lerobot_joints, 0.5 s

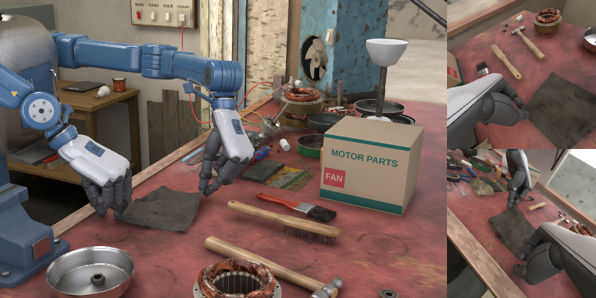R joints -21 130 -3 119 96 -17 37, 638 -419 902, -5 11 -99, 99 14 -3, 4, tips 22 48 176, 22 85 178, 9 62 106, -14 57 94, -30 56 84. L joints 89 -8 -82 42 90 -74 32, 820 -255 916, -44 -12 -89, -83 42 35, 0, tips 23 -61 177, 25 -79 179, 9 -64 89, -15 -61 79, -31 -59 72. Torso joints 240. Camera 1200 -1400 1452, -27 90 -34, 96 28 0
{"right_j1.pos": -20.6, "right_j2.pos": 129.6, "right_j3.pos": -2.6, "right_j4.pos": 119.3, "right_j5.pos": 96.2, "right_j6.pos": -16.9, "right_j7.pos": 37.4, "right_grip.pos": 3, "right_thumb_x.pos": 21.6, "right_thumb_y.pos": 48.4, "right_thumb_z.pos": 176.3, "right_index_x.pos": 22.2, "right_index_y.pos": 84.5, "right_index_z.pos": 178.1, "right_middle_x.pos": 9.1, "right_middle_y.pos": 61.8, "right_middle_z.pos": 105.8, "right_ring_x.pos": -13.8, "right_ring_y.pos": 56.8, "right_ring_z.pos": 93.9, "right_little_x.pos": -30.0, "right_little_y.pos": 55.5, "right_little_z.pos": 84.3, "left_j1.pos": 89.3, "left_j2.pos": -8.3, "left_j3.pos": -81.9, "left_j4.pos": 42.5, "left_j5.pos": 89.5, "left_j6.pos": -73.6, "left_j7.pos": 31.5, "left_grip.pos": 0, "left_thumb_x.pos": 23.3, "left_thumb_y.pos": -60.8, "left_thumb_z.pos": 177.5, "left_index_x.pos": 25.1, "left_index_y.pos": -79.4, "left_index_z.pos": 179.4, "left_middle_x.pos": 9.2, "left_middle_y.pos": -64.2, "left_middle_z.pos": 89.0, "left_ring_x.pos": -14.6, "left_ring_y.pos": -61.2, "left_ring_z.pos": 79.4, "left_little_x.pos": -31.4, "left_little_y.pos": -59.3, "left_little_z.pos": 72.2, "t1.pos": 240.3}

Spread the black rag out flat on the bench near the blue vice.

{"right_j1.pos": -20.9, "right_j2.pos": 129.7, "right_j3.pos": -2.5, "right_j4.pos": 119.5, "right_j5.pos": 95.5, "right_j6.pos": -17.8, "right_j7.pos": 38.7, "right_grip.pos": 3, "right_thumb_x.pos": 21.6, "right_thumb_y.pos": 48.5, "right_thumb_z.pos": 176.3, "right_index_x.pos": 22.1, "right_index_y.pos": 84.2, "right_index_z.pos": 178.1, "right_middle_x.pos": 9.0, "right_middle_y.pos": 62.4, "right_middle_z.pos": 105.0, "right_ring_x.pos": -13.9, "right_ring_y.pos": 56.8, "right_ring_z.pos": 93.3, "right_little_x.pos": -30.5, "right_little_y.pos": 55.3, "right_little_z.pos": 84.5, "left_j1.pos": 89.3, "left_j2.pos": -8.3, "left_j3.pos": -81.9, "left_j4.pos": 42.5, "left_j5.pos": 89.5, "left_j6.pos": -73.5, "left_j7.pos": 31.5, "left_grip.pos": 0, "left_thumb_x.pos": 24.3, "left_thumb_y.pos": -88.3, "left_thumb_z.pos": 166.5, "left_index_x.pos": 27.7, "left_index_y.pos": -51.4, "left_index_z.pos": 167.5, "left_middle_x.pos": 9.3, "left_middle_y.pos": -64.2, "left_middle_z.pos": 88.9, "left_ring_x.pos": -14.9, "left_ring_y.pos": -61.3, "left_ring_z.pos": 79.1, "left_little_x.pos": -30.8, "left_little_y.pos": -59.2, "left_little_z.pos": 72.2, "t1.pos": 240.0}
